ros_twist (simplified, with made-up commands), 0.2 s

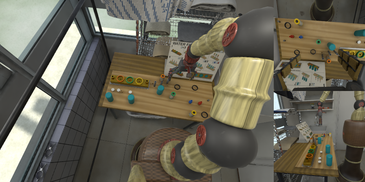R 533 -82 289, 0 0 -100, 0 100 0, 132. Base. Camera 41 194 1070, 44 2 -90, 5 -100 0

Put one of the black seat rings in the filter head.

twist: {linear: {x: -0.031, y: -0.049, z: 0.003}, angular: {x: -0.01, y: 0.01, z: 0.00}}
gripper: {position: 0.092}
cmd_vel: {linear: {x: 0.000, y: 0.000}, angular: {z: 0.00}}
